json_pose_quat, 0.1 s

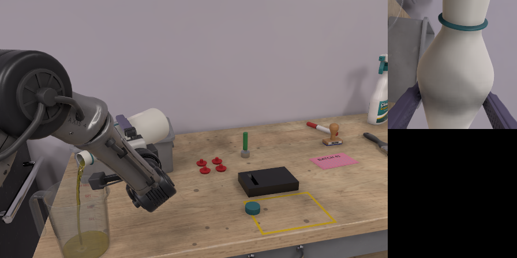R 456 -114 208, 98 21 2, -3 4 100, 77. Camera -249 -156 487, 92 -15 -36, -18 -98 -5
{"arm": {"position": [0.456, -0.114, 0.208], "rotation": [0.460, 0.429, 0.554, 0.546], "gripper": 0.077}}

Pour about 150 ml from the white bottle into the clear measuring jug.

{"arm": {"position": [0.455, -0.114, 0.209], "rotation": [0.465, 0.424, 0.554, 0.546], "gripper": 0.066}}
